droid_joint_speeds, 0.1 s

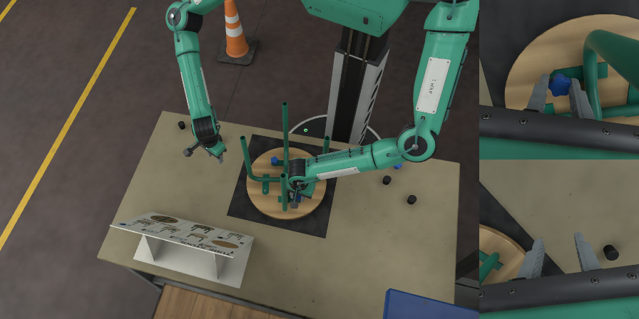R joints 40 41 -80 79 -125 61 52, 515 -285 115, -1 1 -100, -14 -99 -1, 43. L joints 38 15 -89 67 45 -61 72, 477 54 52, 1 -1 -100, 17 -99 2, 29. Torso joints 920. Base. Camera 1001 336 1431, -35 -35 -87, -55 83 -12

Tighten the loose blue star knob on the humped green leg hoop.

[0.00, 0.00, 0.00, 0.00, 0.00, 0.00, 0.00, 0.61, 0.30, -0.07, -0.51, -0.10, 0.47, 0.17, -1.99, 0.83, -0.002, 0.000, 0.000, 0.00]
